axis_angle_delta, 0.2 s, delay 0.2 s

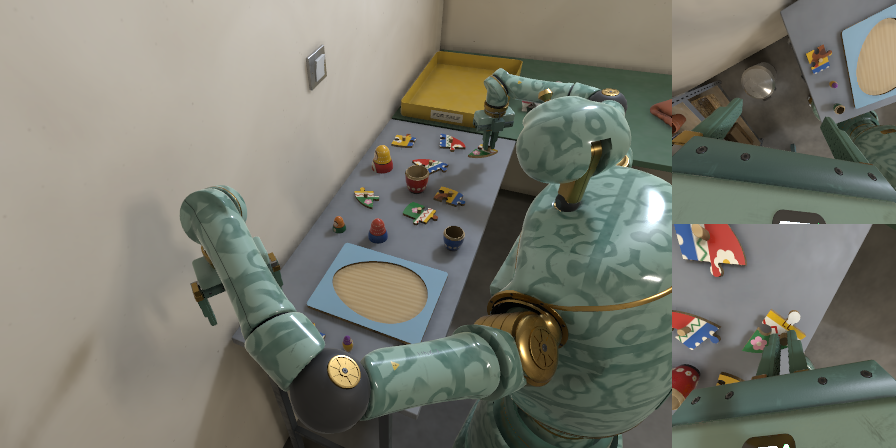R 457 -591 79, 1 -2 -100, -73 -68 0, 12. L 520 397 310, 0 -1 -100, -48 -88 1, 110. Base. Camera 69 669 939, 47 -56 -68, -81 -59 -8

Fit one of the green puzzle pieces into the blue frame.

right position: -0.4 10.8 3.5; rotation: 0.02 0.02 1.00 20.5; gripper: 0.0
left position: 0.0 0.0 0.0
base: 0.0 0.0 0.0
